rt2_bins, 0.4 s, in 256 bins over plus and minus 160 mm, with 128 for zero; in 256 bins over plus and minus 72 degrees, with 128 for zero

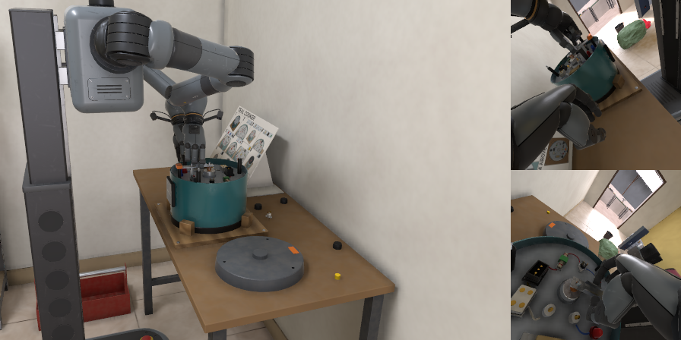R 318 68 195, -5 -1 -100, -23 -97 2, 10, tips 17 27 107, 25 63 109, 6 44 65, -13 42 58. L 331 329 133, 0 0 -100, -17 99 0, 22, tips 17 -28 123, 25 -66 124, 6 -66 124, -13 -41 67. Base. Camera -55 -1300 682, 37 87 -33, 93 -37 5

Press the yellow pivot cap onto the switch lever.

0 127 128 150 128 124 128 229 128 128 128 128 128 128 128 127 133 128 127 132 128 128 128 128 128 128 196 128 128 128 128 128 128 128 128 128 128 128 128 128 128 128
